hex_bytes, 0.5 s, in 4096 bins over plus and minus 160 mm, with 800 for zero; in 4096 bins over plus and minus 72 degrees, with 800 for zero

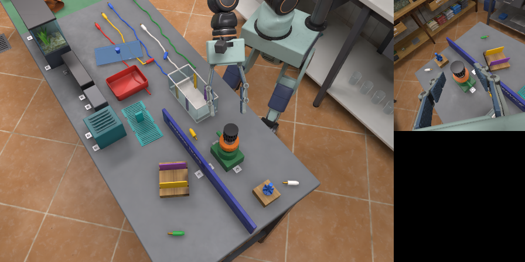R 79 740 506, 6 71 -70, -100 0 -9, 72. Base. Camera 963, -1 86 50, 100 1 0

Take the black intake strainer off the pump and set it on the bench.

84779B8C47FA80680E79A800800800
